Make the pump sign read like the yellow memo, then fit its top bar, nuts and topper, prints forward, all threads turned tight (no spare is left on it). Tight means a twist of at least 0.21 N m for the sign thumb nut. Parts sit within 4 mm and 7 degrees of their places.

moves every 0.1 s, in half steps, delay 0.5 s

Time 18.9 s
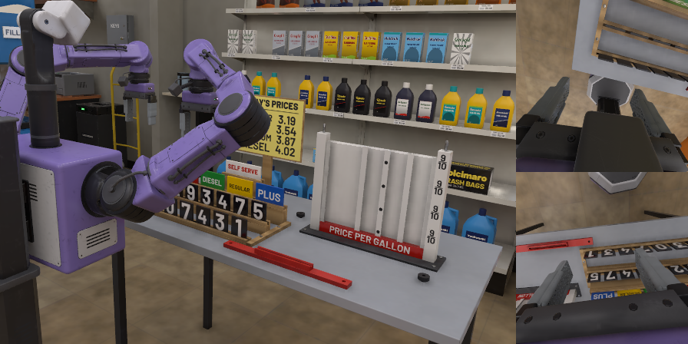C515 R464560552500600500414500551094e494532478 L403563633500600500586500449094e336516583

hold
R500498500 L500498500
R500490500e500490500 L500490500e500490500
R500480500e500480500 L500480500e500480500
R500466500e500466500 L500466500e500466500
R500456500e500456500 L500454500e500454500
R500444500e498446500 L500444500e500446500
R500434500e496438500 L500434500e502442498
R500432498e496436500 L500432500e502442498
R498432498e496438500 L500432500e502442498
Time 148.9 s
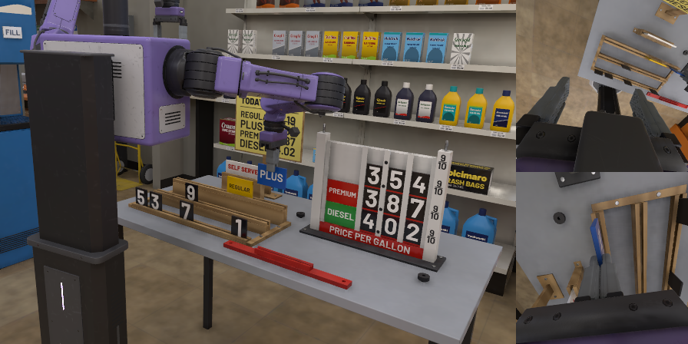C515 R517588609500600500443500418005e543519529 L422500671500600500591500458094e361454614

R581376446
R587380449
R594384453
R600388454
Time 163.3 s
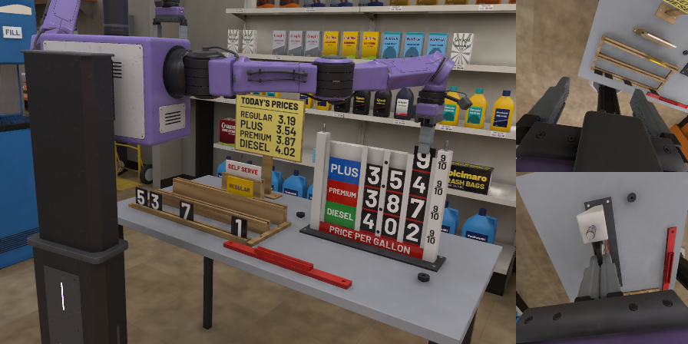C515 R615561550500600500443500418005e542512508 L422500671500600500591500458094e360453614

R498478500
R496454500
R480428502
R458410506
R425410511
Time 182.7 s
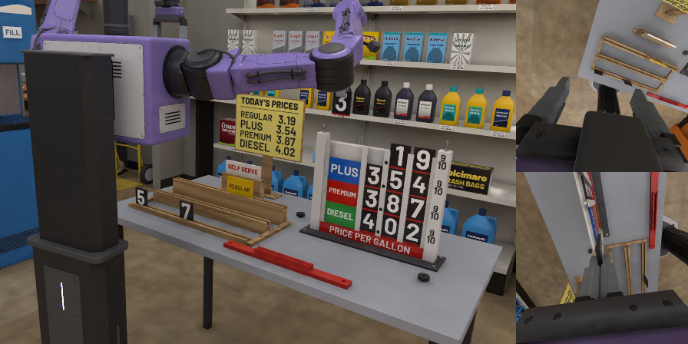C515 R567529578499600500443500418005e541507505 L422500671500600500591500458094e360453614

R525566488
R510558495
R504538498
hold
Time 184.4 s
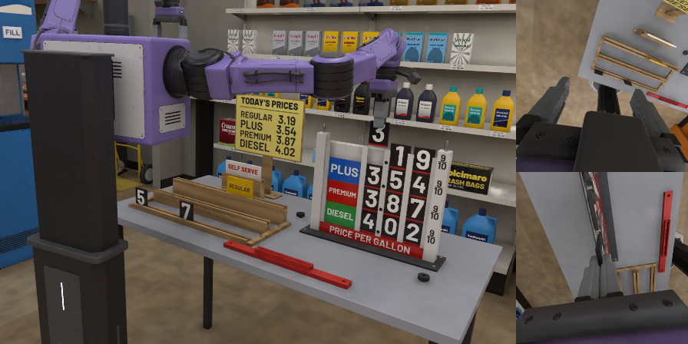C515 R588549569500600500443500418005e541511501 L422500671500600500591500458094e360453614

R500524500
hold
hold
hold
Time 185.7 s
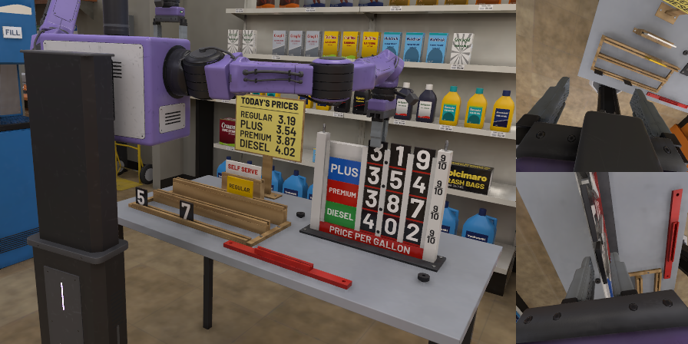C515 R588562569500600500443500418026e540512500 L422500671500600500591500458094e360453614

R434410541
R409420557
R388450569
R379480578
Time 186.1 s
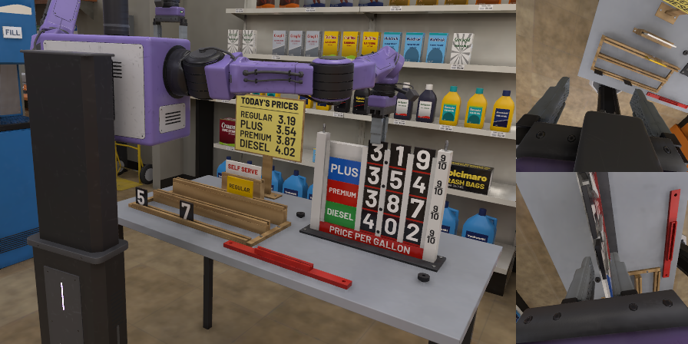C515 R587554569500600500443500418026e540512500 L422500671500600500591500458094e360453614

R373510581
R373530583
R375546583
R377556580
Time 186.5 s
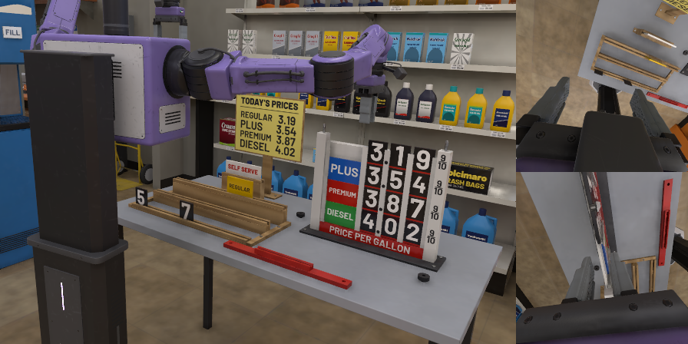C515 R573543578501600500443501418026e541509503 L422500671500600500591500458094e360453614

R381564580e508494558
R381570578e507496568
R383574576e505498574
R383576576e502498584
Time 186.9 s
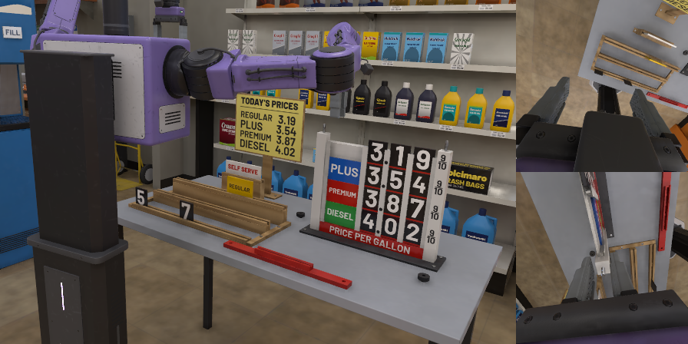C515 R556546589501600500443500418026e542507508 L422500671500600500591500458094e361453614

R385580574e499500589
R384582572e495510593
R386586569
R388590565
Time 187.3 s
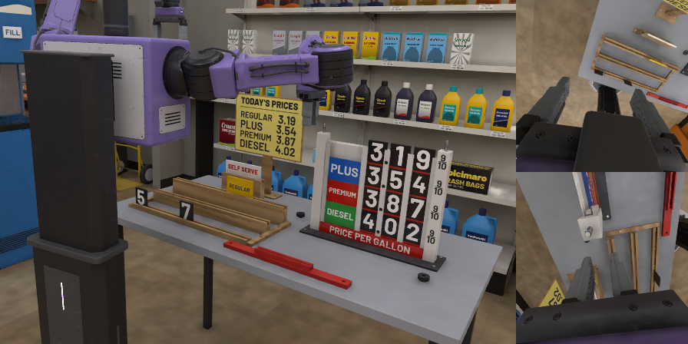C515 R537556601501600499443500418026e543506518 L422500671500600500591500458094e361454614

R390594563
R391598559
R393602557e466538602
R399604552e461546598
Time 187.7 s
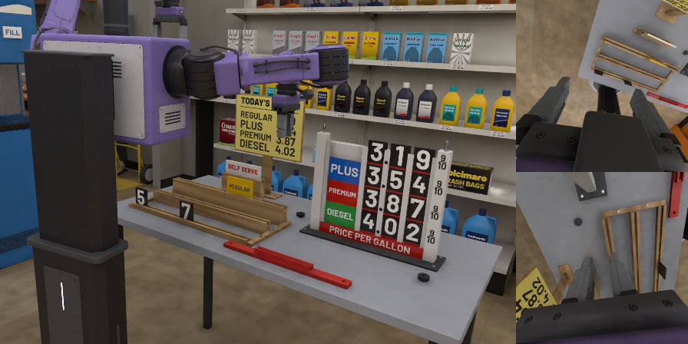C515 R520568612501600499443500418026e542506532 L422500671500600500591500458094e360453614

R410606545e458552586
R427604537e462552568
R452600525
R473592513
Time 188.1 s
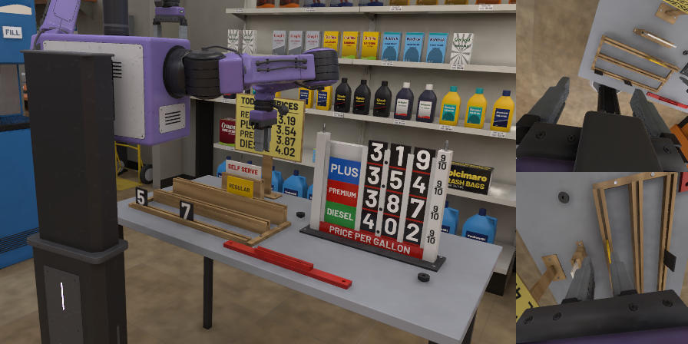C515 R503583622500600499443500418026e538509549 L422500671500600500591500458094e360453614

R490578505
R498562500
R500540500
hold
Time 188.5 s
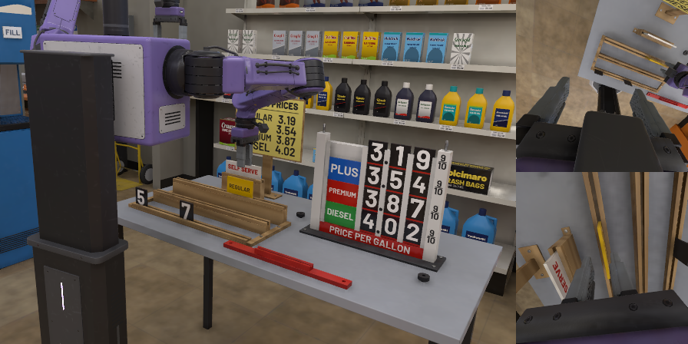C515 R490601628500600499443500418026e532517561 L422500671500600500591500458094e361454614

hold
hold
hold
R500500500500500500480
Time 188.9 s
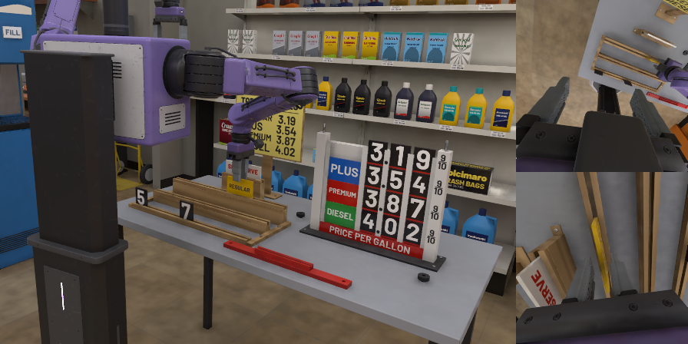C515 R489610629500600500443500418026e530522563 L422500671500600500591500458094e361454614

hold
R500500500
hold
R500496500
R500480500500500500497e504494496
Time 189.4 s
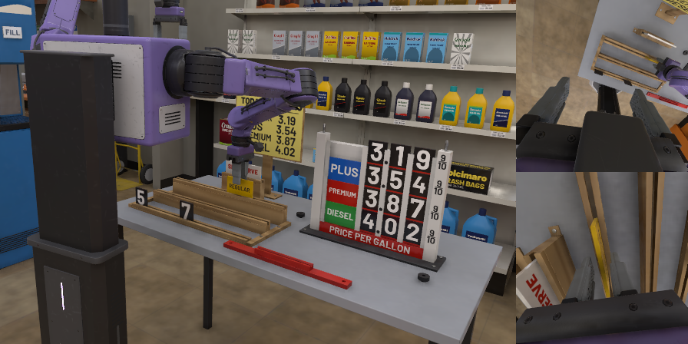C515 R489611629500600500443500418026e530522563 L422500671500600500591500458094e361454614

R500456500e509484489
R502424498e514468483
R507398493500500500506e520452476
R522380482e528442461
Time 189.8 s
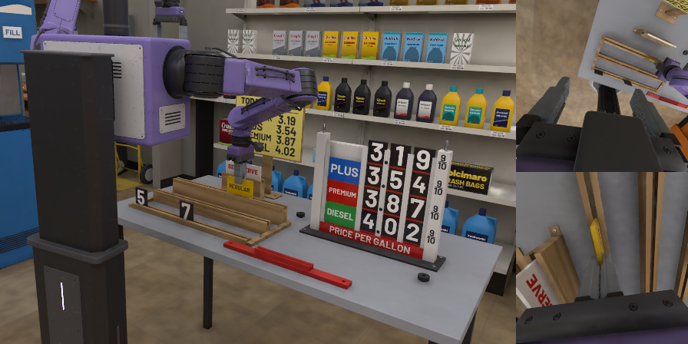C515 R489611629500600500443500418005e530522564 L422500671500600500591500458094e361454614

R539372466e534438440
R557372450e539440422
R571376441e537444410
R578382436e535456402
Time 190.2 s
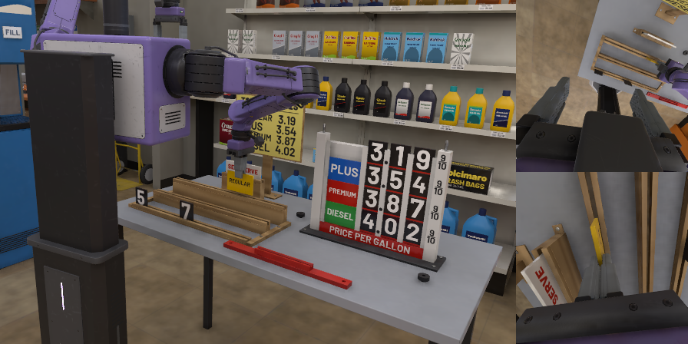C515 R489601629500600500443500418005e532518561 L422500671500600500591500458094e360453614

R584384437
R590388437
R594390439
R596394438
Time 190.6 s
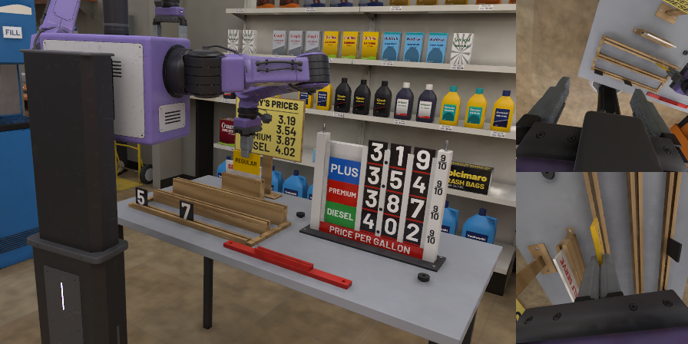C515 R497582622500600501443501418005e537509551 L422500671500600500591500458094e360453614

R598394438
R598396438
R600396438e501500428
R604400438
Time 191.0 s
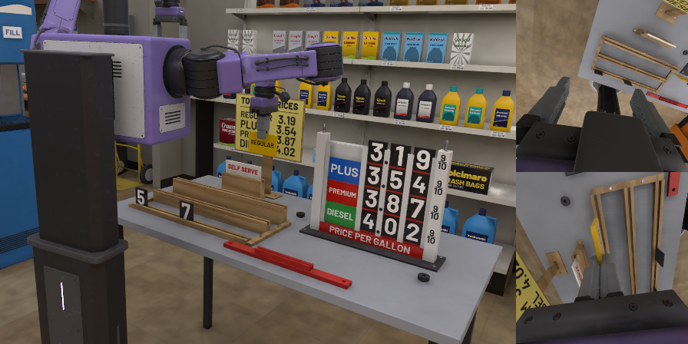C515 R510564613500600501443501418005e542503535 L422500671500600500591500458094e360453614

R608404437
R614412437
R618424434
R624450434
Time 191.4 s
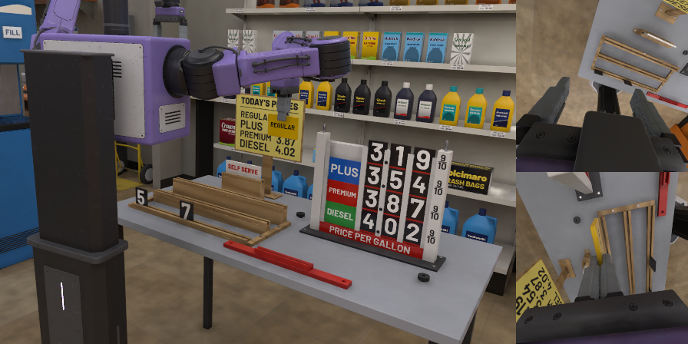C515 R526547604500600501443500418005e543501521 L422500671500600500591500458094e360453614

R628480435
R621518442
R608546451
R581566464
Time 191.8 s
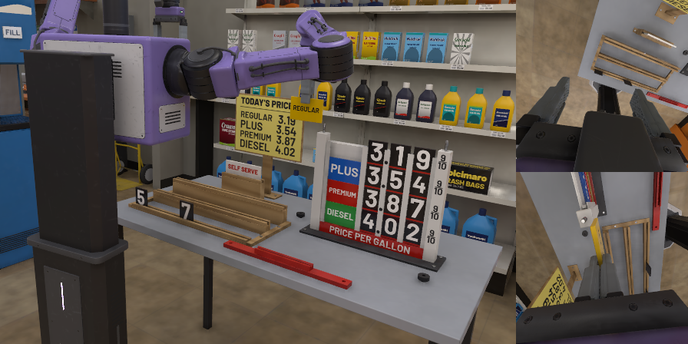C515 R543533594500600500443500418005e542502513 L422500671500600500591500458094e360453614

R556574474
R529570487
R513558493
R504538498
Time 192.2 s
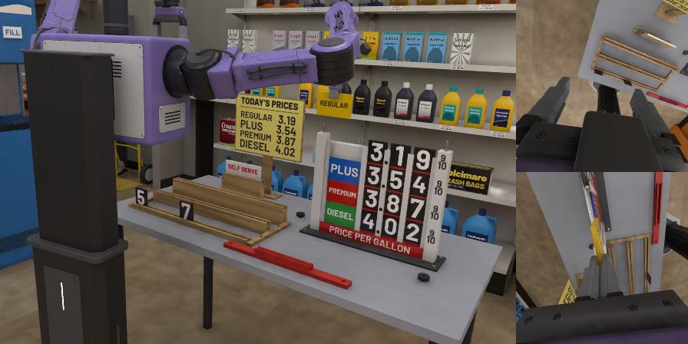C515 R562533585499600500443500418005e542504508 L422500671500600500591500458094e360453614

hold
R500508500
hold
hold
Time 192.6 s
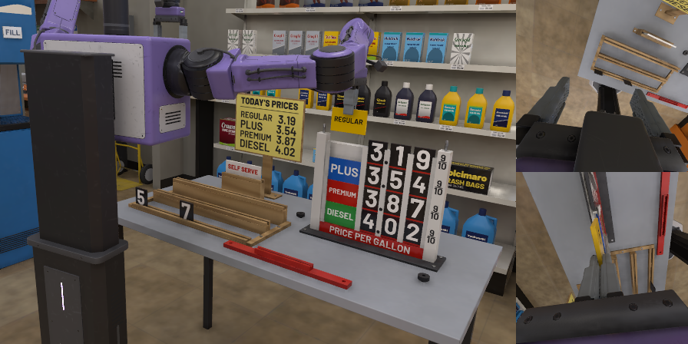C515 R569544582500600500443500418005e541508505 L422500671500600500591500458094e360453614

hold
R500506500
R500512502
R500522502
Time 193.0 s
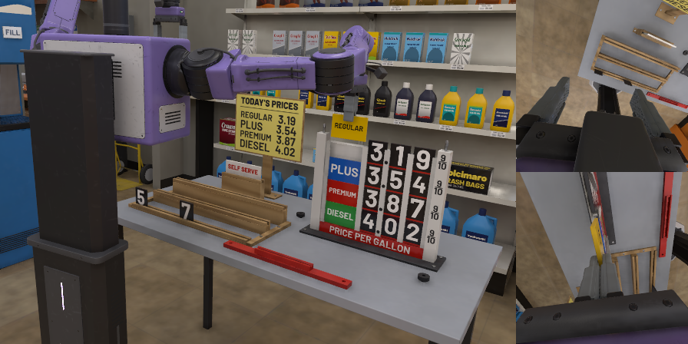C515 R569546582500600500443500418005e541508504 L422500671500600500591500458094e360453614

R500530502
R500544500
R498556500
R500562498
R500560500
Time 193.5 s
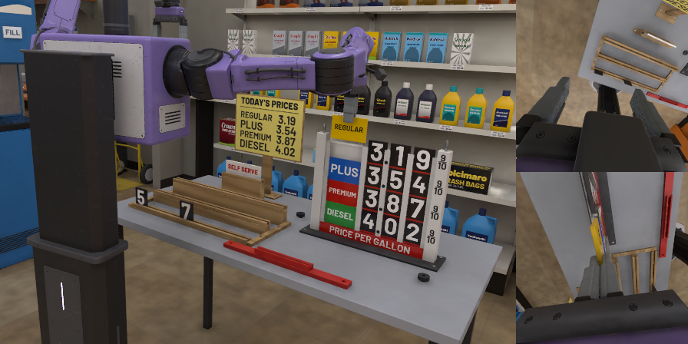C515 R569548582500600500443500418005e541509504 L422500671500600500591500458094e360453614

R500542500
hold
hold
hold
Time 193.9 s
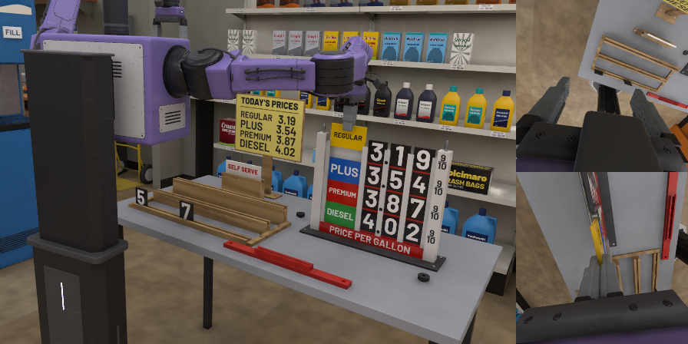C515 R569556582500600500443500418005e541510503 L422500671500600500591500458094e360453614

hold
R500500500500500500540
R500500500500500500540
R500500500500500500540
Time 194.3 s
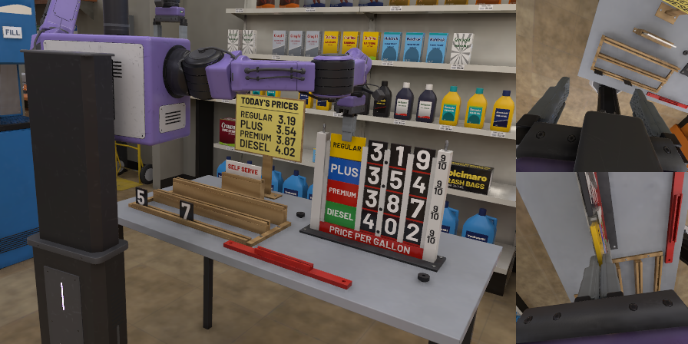C515 R569561582500600500443500418005e541511503 L422500671500600500591500458094e360453614

R498498500500500500540
R498498500500500500540
R498498500500500500534
R500500500
hold
R500496500
R500480500
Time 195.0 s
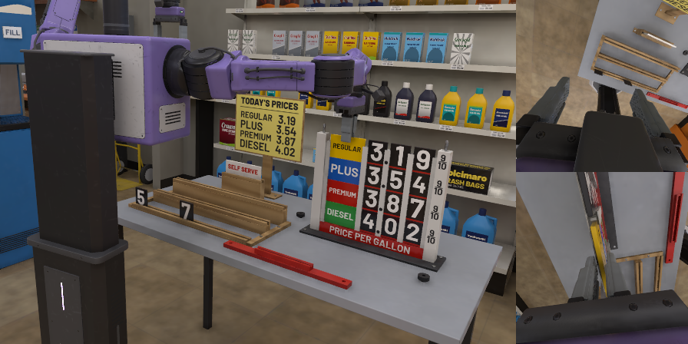C515 R569561582500600500443500418045e541511503 L422500671500600500591500458094e360453614

R498458496
R491434487
R479420470
R460434440
R441462413
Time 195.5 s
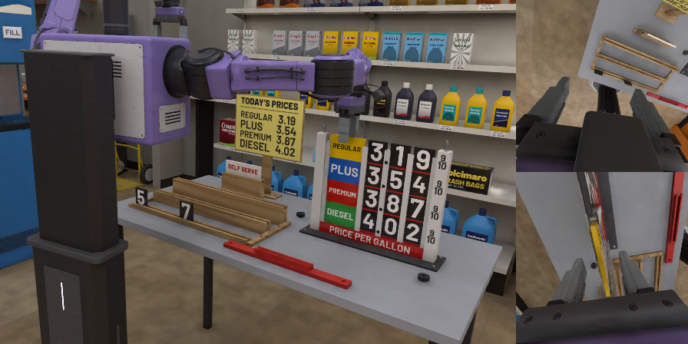C515 R569561582500600500443500418050e541511503 L422500671500600500591500458094e360453614

R432504396
R427540393e445560395
R428568397
R428584403
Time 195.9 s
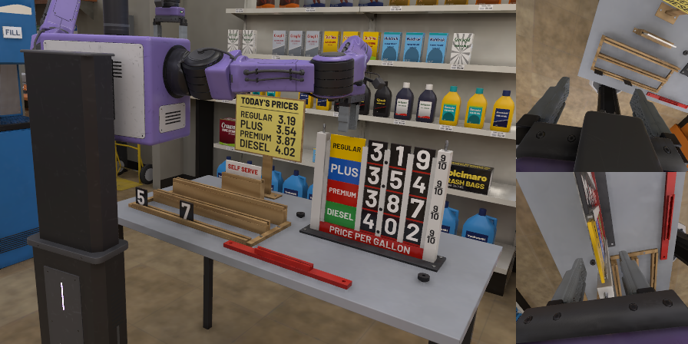C515 R566550579500600500443500418050e540511500 L422500671500600500591500458094e360453614

R429594409
R427600415
R428604421
R429608427
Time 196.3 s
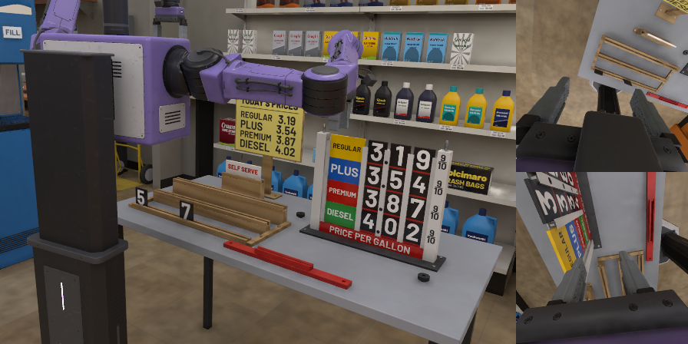C515 R555555560501600501443501418050e533520484 L422500670500600500591500458094e360453614

R429612435e390566442
R428614443e390552448
R429616449e401522451
R429614455e419484454
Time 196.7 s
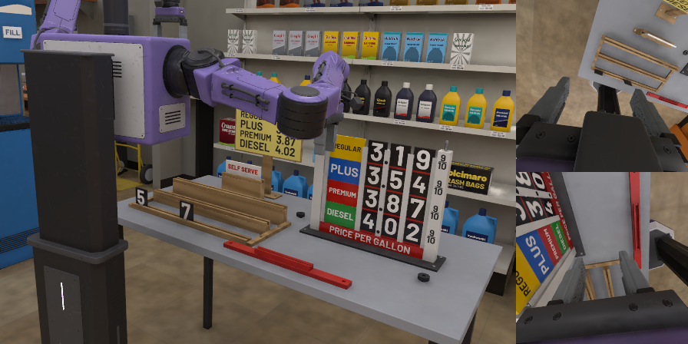C515 R545568548500600500443500418050e519530470 L422500671500600500591500458094e360453614

R436608458e442462461
R444600463e463452469
R457590470e484454479
R466578477e501460490
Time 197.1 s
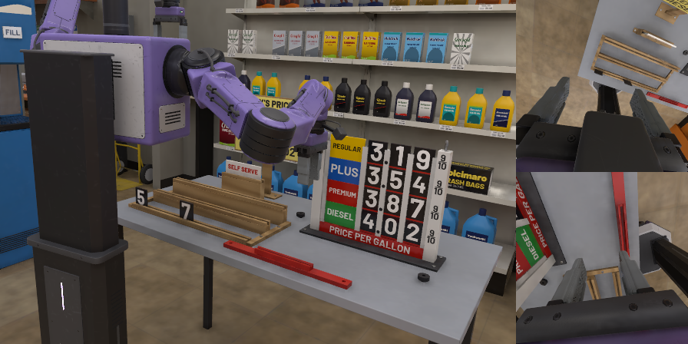C515 R533589538500600500443500418050e502538461 L422500671500600500591500458094e360453614

R479564486e520464498
R489552493e533468505
R496534496e527478505
hold
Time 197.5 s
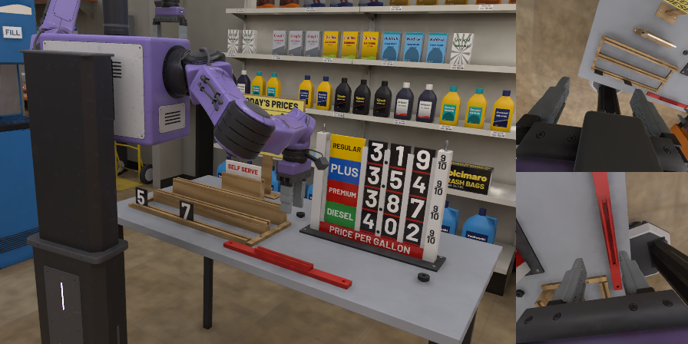C515 R525603532500600500443500418050e495532456 L422500671500600500591500458094e360453614

hold
hold
R500500500
hold
